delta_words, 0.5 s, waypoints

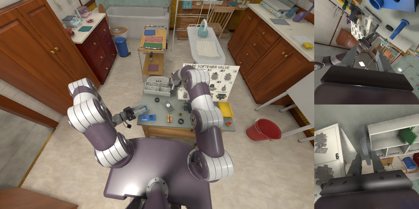R 144 691 618, 5 92 39, -99 -1 16, 32. L -105 643 376, 84 10 54, -52 41 75, 58. Base. Camera 772, 0 85 53, 100 0 0

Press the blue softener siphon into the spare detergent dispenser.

R left 6 up 57 near 72 tipnear 1 cw 3 L left 1 down 4 away 11 tipaway 3 ccw 11 tipleft 29 close 14 B500500500
